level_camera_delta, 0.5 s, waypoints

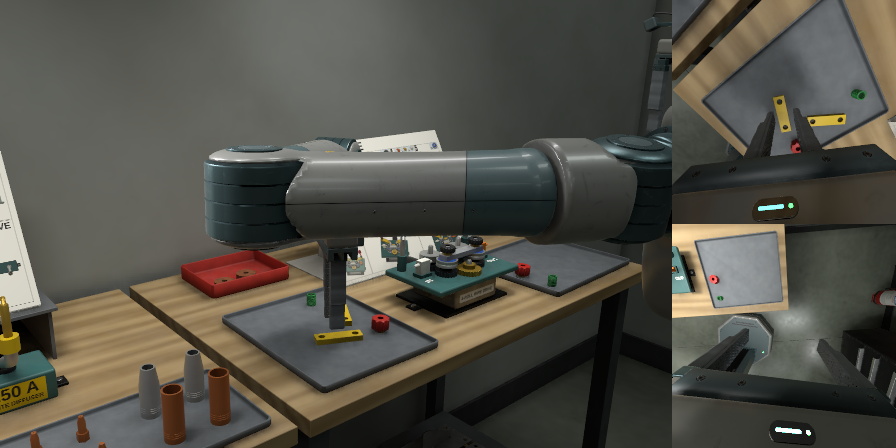R 697 178 1332, 0 100 0, 89 0 46, 128. L 2 452 985, 1 100 0, -20 0 98, 34. Base. Camera 499, 0 29 96, 100 -1 0

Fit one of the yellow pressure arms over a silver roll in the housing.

R500500500 L494518493500493501500 B500500500
